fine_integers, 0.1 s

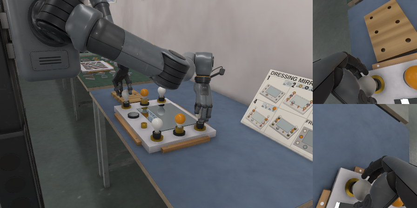R 603 -116 104, 7 41 -91, -33 -85 -40, 54, tips 16 10 123, 27 81 125, 6 80 124, -13 40 63. L 395 259 110, 10 -36 -93, 38 -85 37, 52, tips 17 -11 124, 27 -81 125, 6 -80 125, -13 -40 63. Base. Camera 19 -869 507, 41 84 -36, 90 -44 1
60342,-11624,10371,-26754,4789,54,5420,1643,981,12334,2667,8107,12467,560,7994,12413,-1318,4033,6343,39535,25926,11008,26985,5570,394,5241,1653,-1138,12356,2661,-8050,12496,560,-8008,12487,-1320,-4037,6264,0,0,0

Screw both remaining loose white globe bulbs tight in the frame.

60459,-11716,10344,-27235,66,1078,5408,1704,1088,12332,2677,8246,12495,560,8266,12427,-1323,4043,6502,39406,25916,10995,26987,5571,391,5358,1700,-1180,12356,2692,-8122,12492,560,-8209,12481,-1323,-4042,6535,-4,0,-4
